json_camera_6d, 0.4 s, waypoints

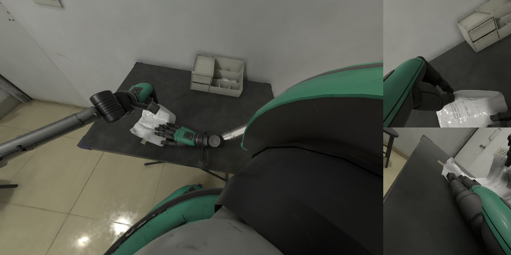R -85 77 612, -48 34 81, -81 -53 -25, 30, tips 55 104 74, 27 144 96, 4 153 101, -18 145 97, -40 123 86. L -148 -99 519, 12 25 96, -14 96 -23, 0, tips 14 -41 125, 16 -53 126, 6 -45 63, -10 -43 56, -22 -42 51. Camera 1275, 8 -54 -84
{"right": {"position": [-0.085, 0.077, 0.612], "rotation": [-0.343, 0.775, -0.531, -0.808, -0.532, -0.254], "gripper": 0.030, "thumb": [0.055, 0.104, 0.074], "index": [0.027, 0.144, 0.096], "middle": [0.004, 0.153, 0.101], "ring": [-0.018, 0.145, 0.097], "little": [-0.040, 0.123, 0.086]}, "left": {"position": [-0.148, -0.099, 0.519], "rotation": [0.983, 0.107, -0.150, -0.140, 0.962, -0.233], "gripper": 0.000, "thumb": [0.014, -0.041, 0.125], "index": [0.016, -0.053, 0.126], "middle": [0.006, -0.045, 0.063], "ring": [-0.010, -0.043, 0.056], "little": [-0.022, -0.042, 0.051]}}

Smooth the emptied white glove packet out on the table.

{"right": {"position": [-0.085, 0.077, 0.612], "rotation": [-0.343, 0.775, -0.531, -0.810, -0.531, -0.251], "gripper": 0.029, "thumb": [0.055, 0.104, 0.074], "index": [0.027, 0.143, 0.098], "middle": [0.004, 0.152, 0.102], "ring": [-0.018, 0.145, 0.097], "little": [-0.040, 0.123, 0.086]}, "left": {"position": [-0.168, -0.043, 0.501], "rotation": [0.968, 0.138, -0.212, -0.131, 0.990, 0.044], "gripper": 0.000, "thumb": [0.016, -0.058, 0.118], "index": [0.019, -0.037, 0.120], "middle": [0.006, -0.044, 0.063], "ring": [-0.010, -0.043, 0.056], "little": [-0.022, -0.042, 0.051]}}
